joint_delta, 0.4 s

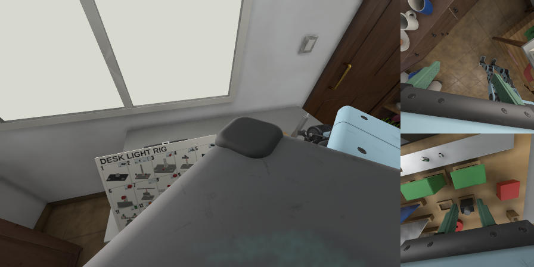R joints 110 135 -126 91 -99 62 -4, -10 -701 840, 0 -1 -100, -58 -81 1, 39. L joints 7 116 12 105 117 -91 18, 347 478 1215, 0 0 -100, 0 -100 0, 110. Torso joints 510. Base. Head -49 43. Camera 77 -62 1441, 48 -55 -68, -75 -66 0

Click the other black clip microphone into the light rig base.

R503498494497498495501500 B500500500 E500500
